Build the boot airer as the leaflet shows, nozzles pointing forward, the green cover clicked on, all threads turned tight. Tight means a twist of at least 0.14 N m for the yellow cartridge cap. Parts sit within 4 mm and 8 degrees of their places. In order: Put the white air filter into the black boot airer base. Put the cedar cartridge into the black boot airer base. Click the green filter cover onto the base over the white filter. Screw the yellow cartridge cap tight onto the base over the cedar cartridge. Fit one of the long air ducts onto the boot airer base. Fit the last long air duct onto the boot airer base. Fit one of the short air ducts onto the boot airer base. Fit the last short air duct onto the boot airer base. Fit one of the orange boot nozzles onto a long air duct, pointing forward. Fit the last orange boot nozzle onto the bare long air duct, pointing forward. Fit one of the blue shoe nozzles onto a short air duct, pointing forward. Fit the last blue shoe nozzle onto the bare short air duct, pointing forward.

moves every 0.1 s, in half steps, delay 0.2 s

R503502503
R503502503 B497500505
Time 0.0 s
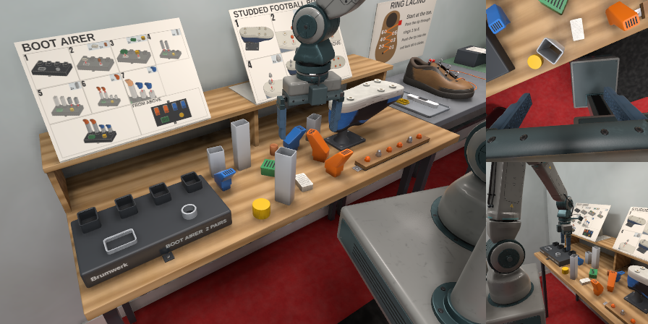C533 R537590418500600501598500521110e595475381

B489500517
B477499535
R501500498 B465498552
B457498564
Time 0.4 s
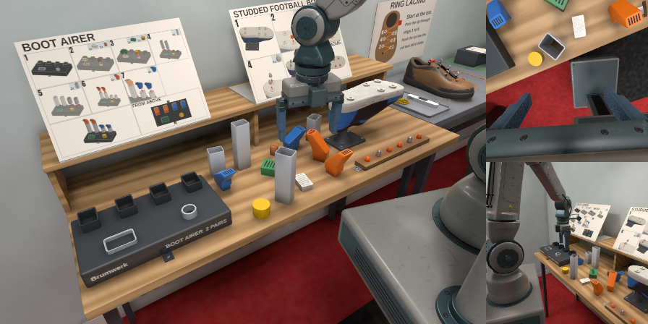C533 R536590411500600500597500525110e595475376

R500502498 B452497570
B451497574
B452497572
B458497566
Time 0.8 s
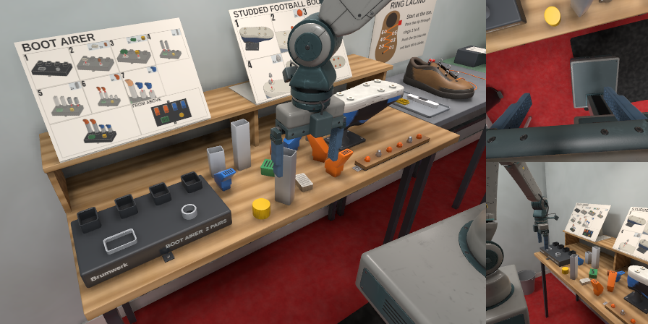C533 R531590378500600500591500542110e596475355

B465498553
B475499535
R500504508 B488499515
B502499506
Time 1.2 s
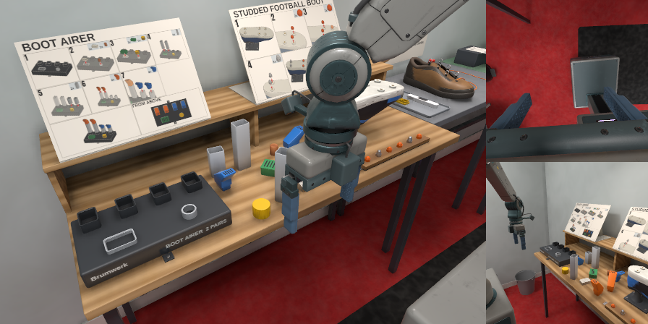C533 R531590348500600501582500557110e599475337

R507500504 B516499513
B530500531
R502502501 B543501550
R502500500 B553503564
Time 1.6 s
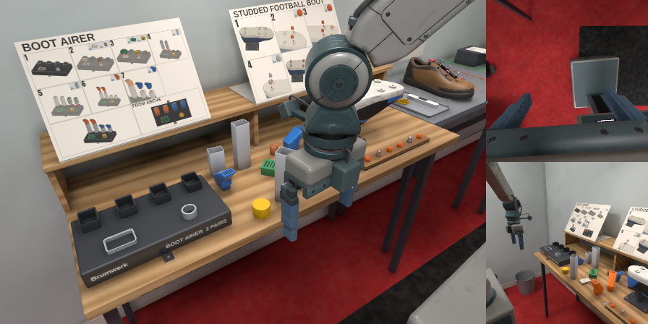C533 R528590351500600501581500559110e596475340

R503500497 B560504571
B565504575
B568505575
B567505575
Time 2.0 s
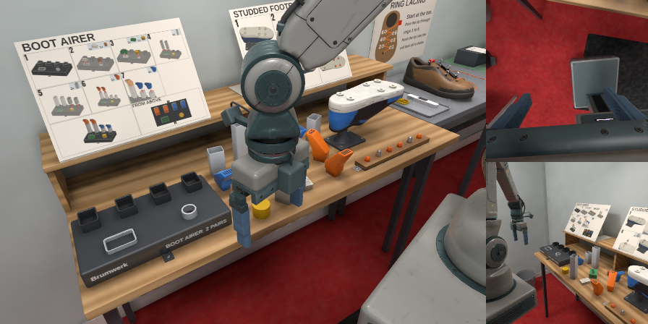C533 R506591349500600501568499573110e580474351

B563505571
B556504561
B546503550
B534502537
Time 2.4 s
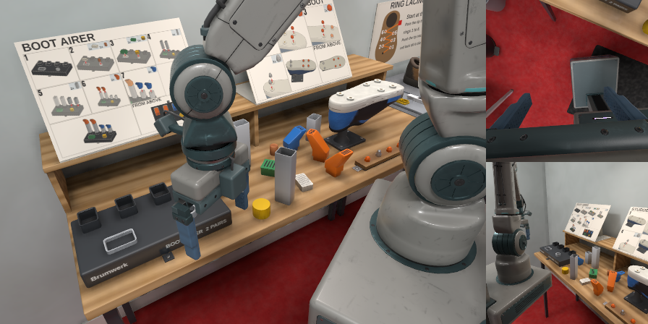C533 R489590345499600500554500584110e564474358

R509498502 B521502522
R505500503
hold
hold
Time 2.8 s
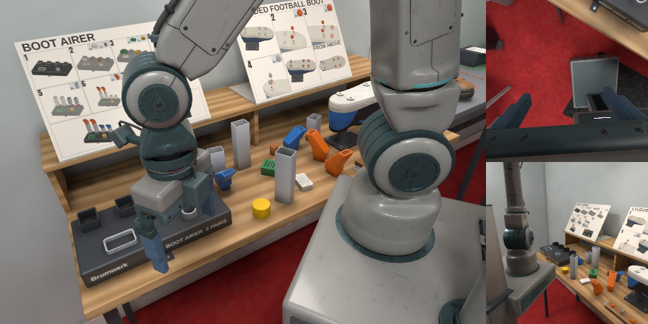C533 R479590342500600500546500589110e550474362

hold
hold
B500500500
R505500505
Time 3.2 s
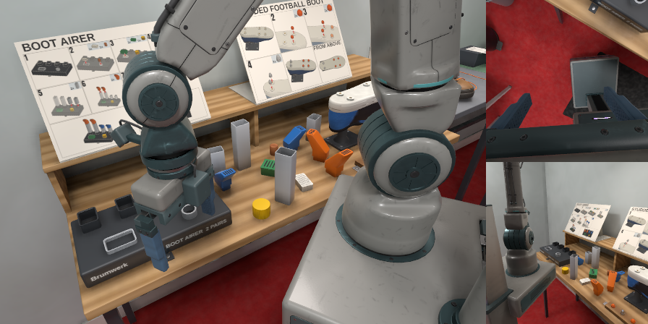C533 R479590343499600500546500589110e550474363

R503502514500498500500
R500502527500496500500
R497500540498494499500
R497500550498492499500
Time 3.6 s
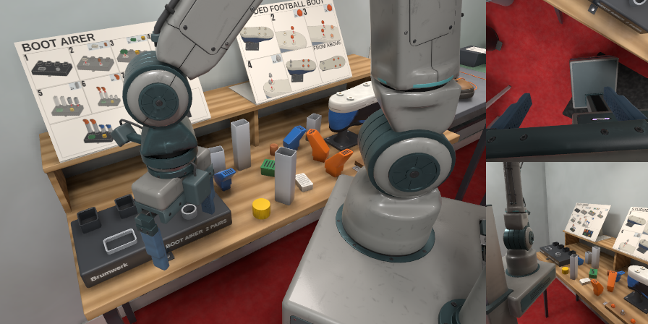C533 R479590344499600501546500589110e550474363

R498502562498490499500
R500502572498488499500
R503500583496486499500
R505500591496486501500
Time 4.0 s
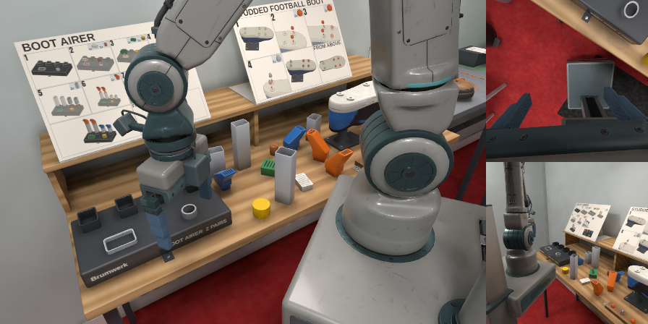C533 R478591354501600499540501592110e550474365

R511502600496484501500
R517502607494482501500
R524502612494480501500
R532502614495480503500
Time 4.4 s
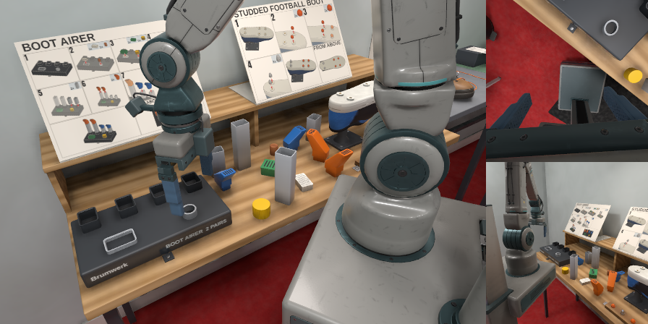C533 R479591373501600496530503595110e550474368

R541502616495480505500
R549500616496478507500
R557500614496478507500
R567500610498478509500
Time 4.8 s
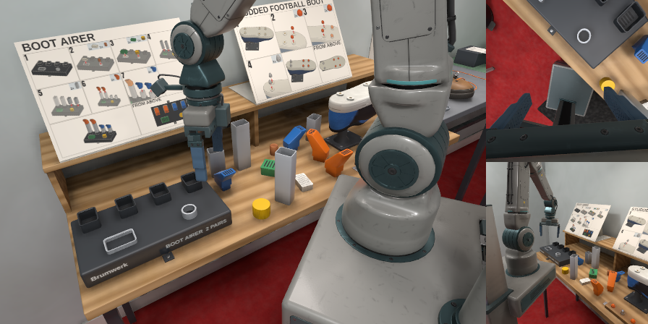C533 R487591399499600491514509599110e551474374

R573502604498478509500
R578502599500478510500
R583502592500480510500
R585500583503480512500
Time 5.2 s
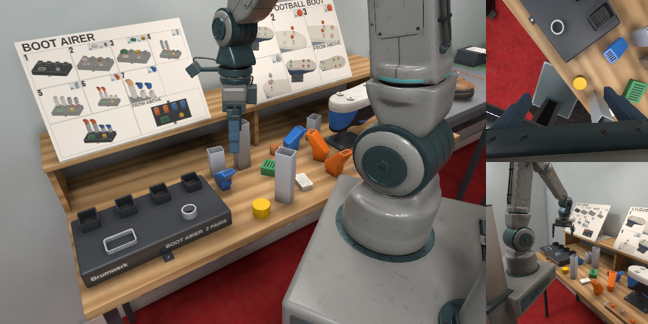C533 R499591417495599489501511599110e553474378

R587500574503480512500
R587500566504482509500
R583502557504484509500
R579500547506484509500
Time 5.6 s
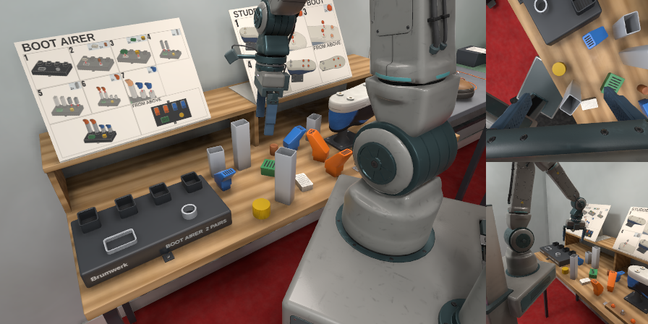C533 R516590433488599489486509599110e556475382

R575500540506486509500
R569500533506488507500
R560502527505490505500
R550502521505492503500
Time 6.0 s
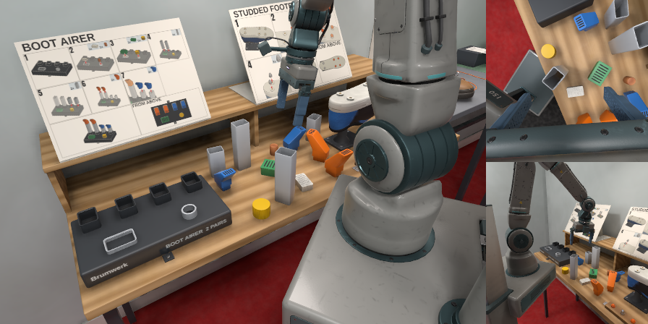C533 R533590442482598491475504597110e560475385

R540502515505492503500
R531502511503494503500
R520504508
hold
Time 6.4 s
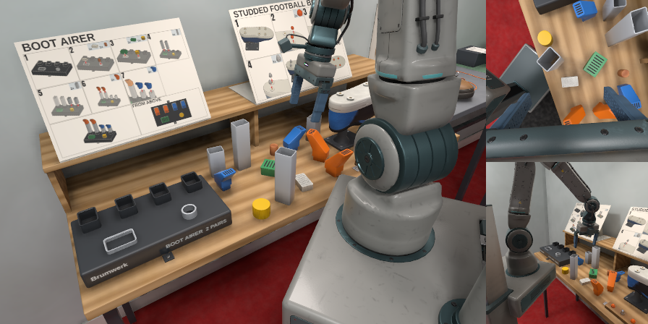C533 R541590446480598493469500595110e562475386

hold
hold
R504502501
hold
R507504503
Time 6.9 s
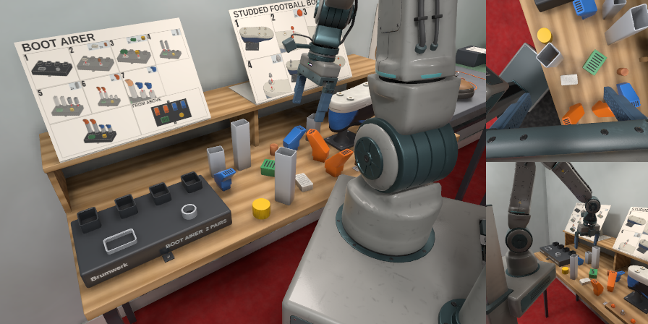C533 R542590446480598493469500595110e562475386

hold
R505504505
hold
hold
R502506501500500500474
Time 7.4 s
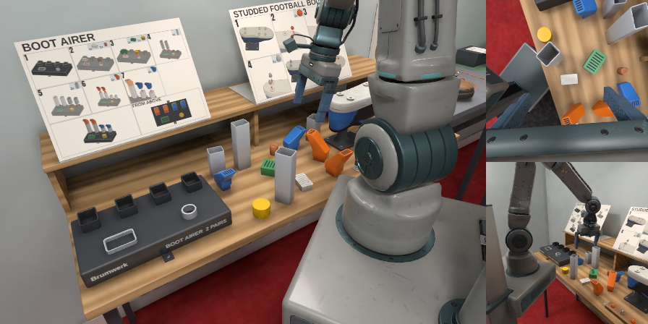C533 R542590446480598493469500595110e562475386

R504524501
R505546503
R505576505
R504596507
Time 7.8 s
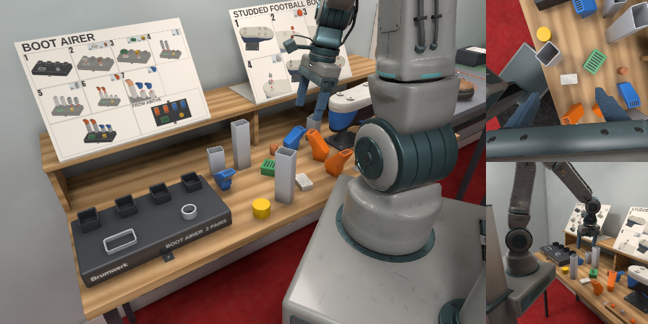C533 R542591446480598494469500595084e562475387

R505608505500498500500
R505610505
R505610505
R505606505
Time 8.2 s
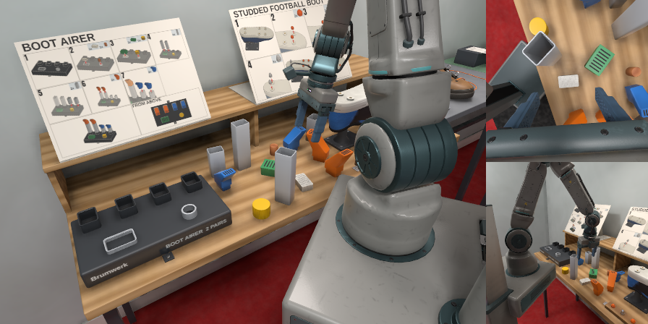C533 R542609447480598493469500595084e559480402

R505586503
R505562503
R502534501
hold
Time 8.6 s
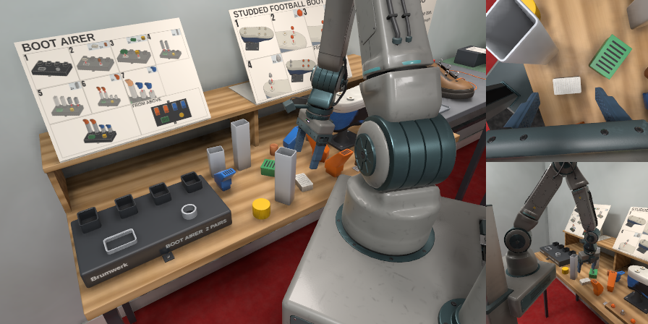C533 R543631447480598493468500595084e561493423

hold
hold
hold
R502516501
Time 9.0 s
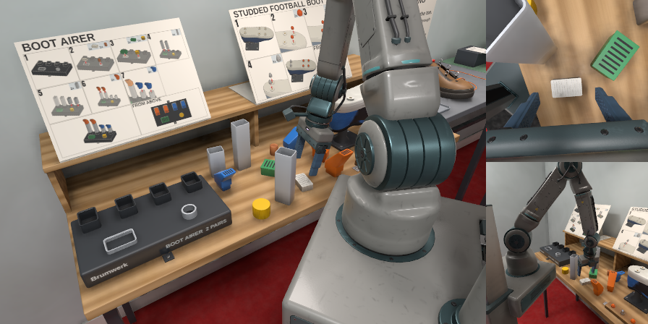C533 R543633447480598493468500595084e562494424

R502528500
R502538500
R502538500
R500538500
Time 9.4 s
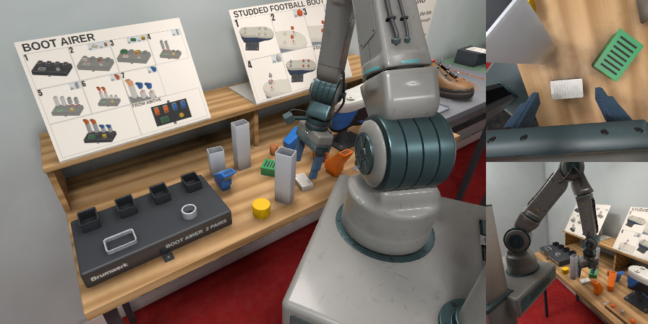C533 R543637447480598493468500595084e563497428

R500536500
R502534501
R502530501
R502520501
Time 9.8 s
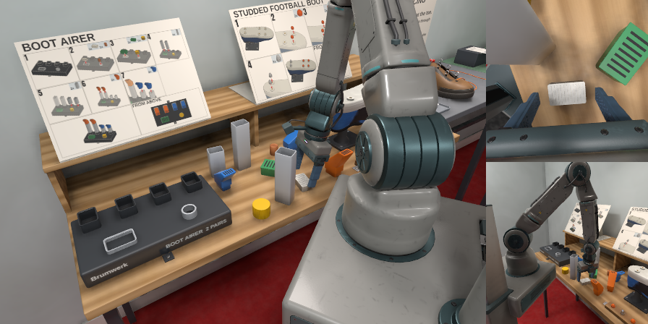C533 R542644446480598493468500595084e566502434

hold
hold
hold
hold
hold
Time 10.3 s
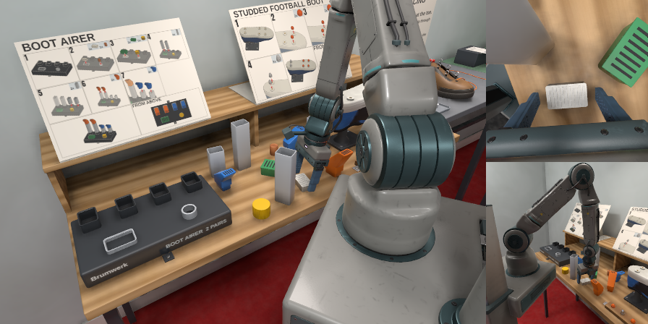C533 R542647447480598493468500595084e567504435

hold
R502504501
hold
hold
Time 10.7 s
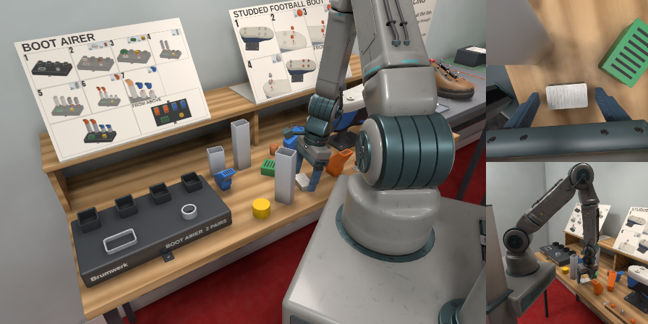C533 R542647447480598493468500595084e567504435

hold
R502502501500500500462
hold
hold
hold
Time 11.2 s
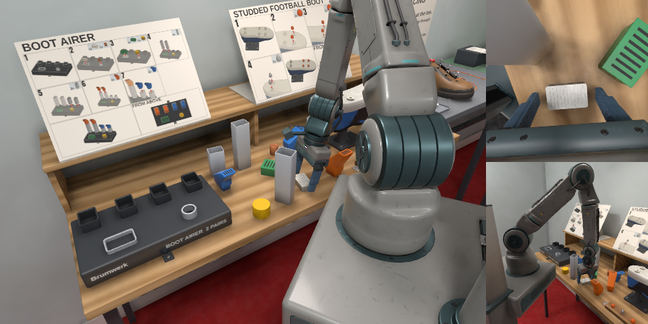C533 R542647447480598493468500595063e567504436

hold
hold
R500478502
R502450501
R502418500
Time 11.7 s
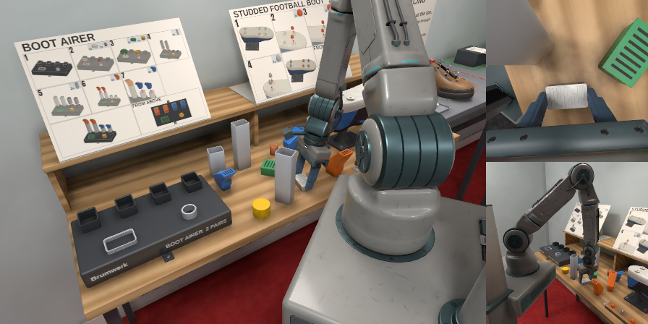C533 R542647446481598493468500595059e567504435

R501398498
R500386498
R500384498
R498384499
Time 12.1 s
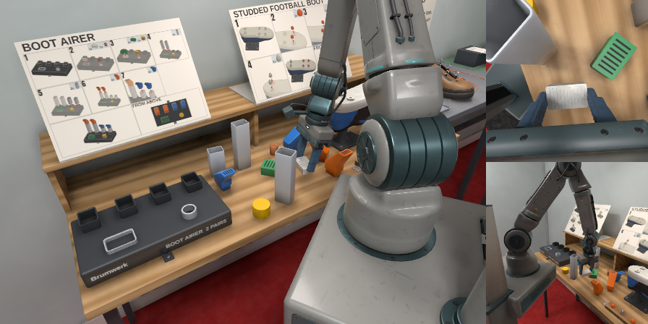C533 R542625447480598494468500595059e560488417

R495388497498502500500
R483402490499506502500
R467424481499514502500
R439456467498522500500
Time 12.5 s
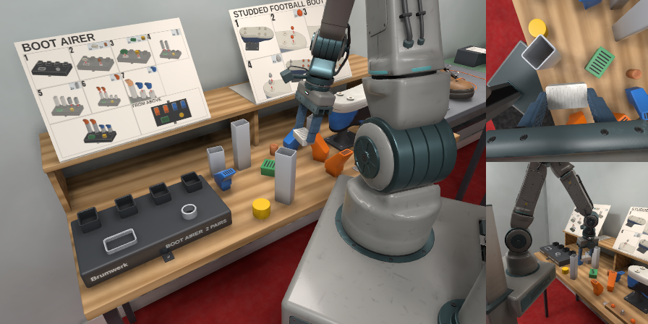C533 R540605446480598494469500595059e560480400

R417486453498528499500
R406508448500532500500
R403520446500534500500
R404524448500534502500
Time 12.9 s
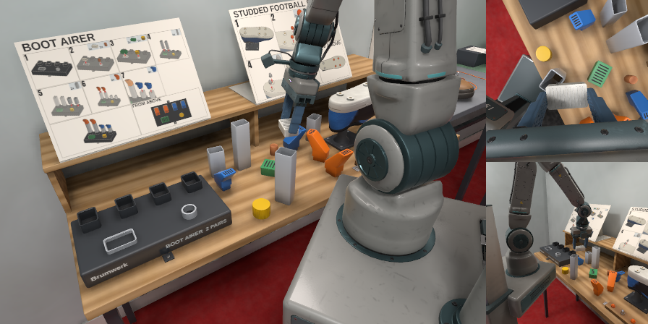C533 R524597437480598498488500599059e559475384

R404526448499534502500
R403526446498536500500
R403526446500536500500
R403526446500534500500
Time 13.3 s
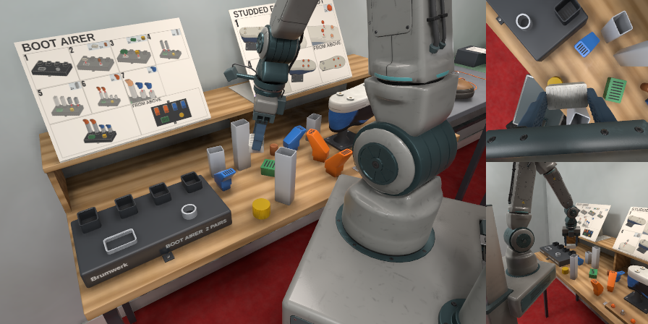C533 R503602426480598503513500599059e553475383

R403524446500534502500e415516481
R403524446499534502500e407522470
R401524447499536502500e401526461
R404526448498536500500
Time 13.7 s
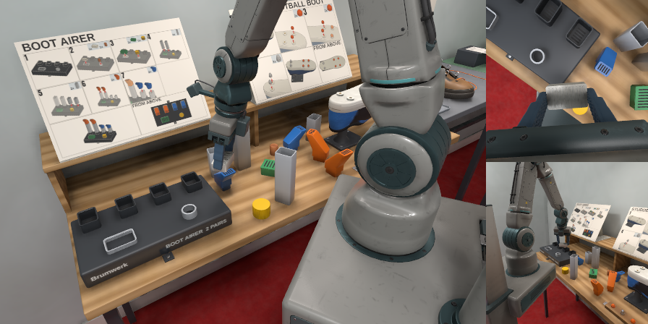C533 R485606416481598508533499594059e544477382

R404524448500536500500
R403524446500534500500
R403524444500534502500
R403524444500536502500
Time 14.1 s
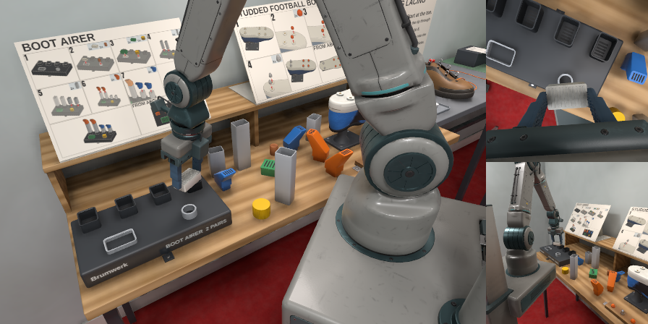C533 R462611404484598513558499582059e524483372

R403524444500536502500
R403526443500534500500
R407530446498532500500
R417538453499530502500
